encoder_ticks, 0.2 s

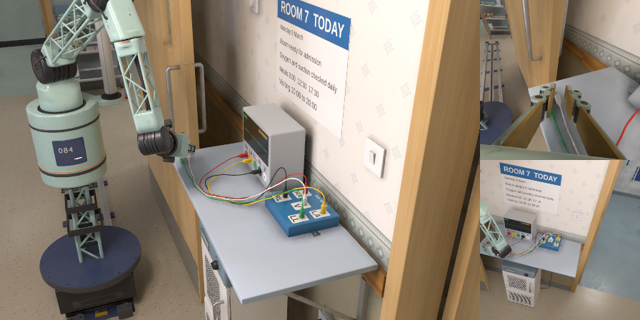R joints -23 54 110 48 70 14, 448 433 55, -74 45 -50, 52 85 0, 24. Torso joints 214. Camera 2124 82 883, -84 28 -46, 33 94 -2
1789,2666,3300,2600,2843,2203,24,214

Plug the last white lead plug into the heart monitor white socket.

1787,2679,3298,2605,2836,2194,24,214
